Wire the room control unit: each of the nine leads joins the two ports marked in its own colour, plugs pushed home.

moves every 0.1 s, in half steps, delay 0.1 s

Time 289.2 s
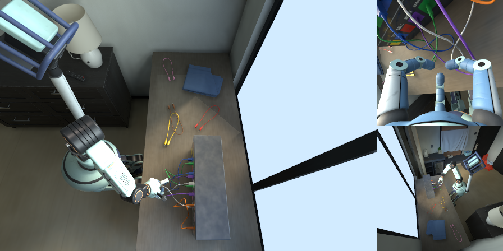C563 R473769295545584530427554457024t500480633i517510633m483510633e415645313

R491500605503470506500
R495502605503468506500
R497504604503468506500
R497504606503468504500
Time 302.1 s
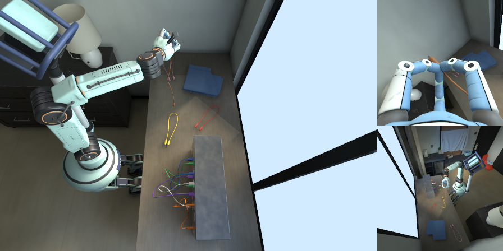C563 R481642430523529593534587464002t500492631i508502634m490503634e389636334

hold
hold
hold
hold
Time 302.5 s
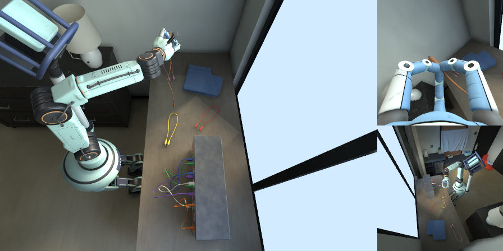C563 R481642430523529593534587464002t500492631i508502634m490503634e389636334

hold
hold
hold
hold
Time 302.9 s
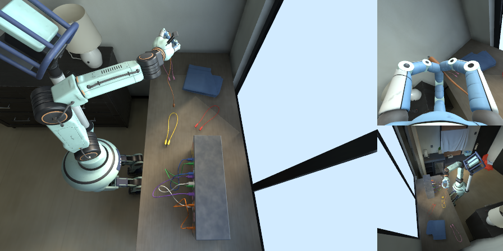C563 R481642430523529593534587464002t500492631i508502634m490503634e389636334

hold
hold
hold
R514448475512508508500
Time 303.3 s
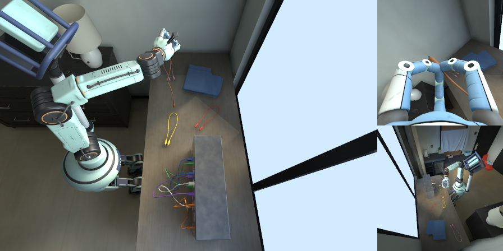C563 R481642430523529593534587464002t500492631i508502634m490503634e389636334

R529398448521516514500
R533378437525518516500
R532382441525518516500
R532382441527520513500
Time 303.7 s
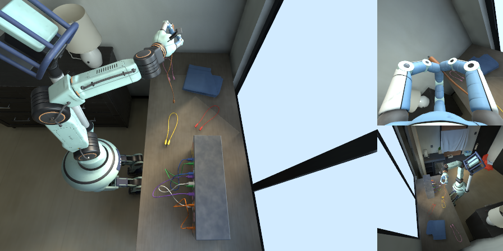C563 R486622419531518593522594475002t500492631i508502634m490503634e389636334

R533392435527520511500
R536434422520520510500
R546476408516520511500
R554496394516522511500
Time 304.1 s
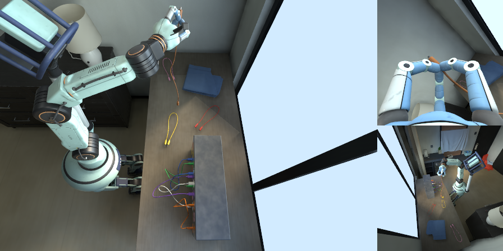C563 R494603404543507590510599488002t500492631i508502634m490503634e390636335

R556502388514522510500
R558502384511524506500
R559502381511524504500
R559502379511522504500
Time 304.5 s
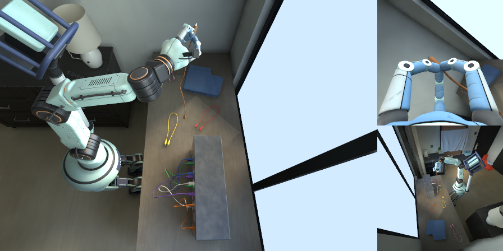C563 R506603380556501583502600497002t500492631i508502634m490503634e392636335

R557502382511522502500
R557502382508524501500
R557502382508524499500
R557502382508524499500
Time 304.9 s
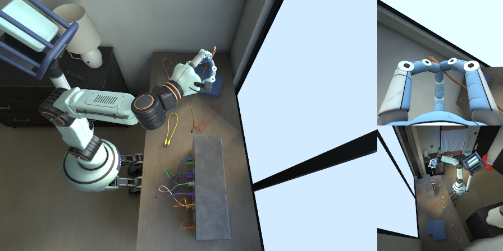C563 R518602354569497572501600503002t500492631i508502634m490503634e400638332

R557502382509522496500
R557502382508522497500
R556502384507524495500
R551502389507524495500
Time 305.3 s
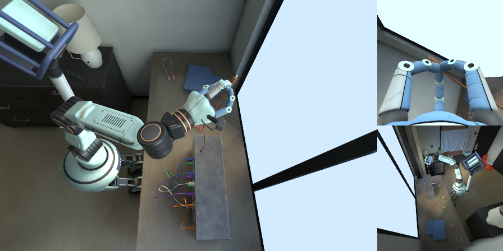C563 R530602331578492562503600508002t500492631i508502634m490503634e408641326

R548502396507522493500
R539500413505520493500
R532500431505520495500
R526498442503520495500
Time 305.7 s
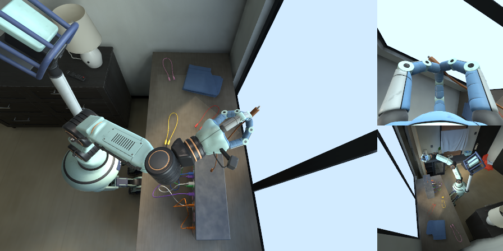C563 R540602309586486549509599512002t500492631i508502634m490503634e417645318

R526500444503518495500t500504498i487495491m512496492
R526502442503518495500
R525502447503518495500
R514500467t500505497i487495490
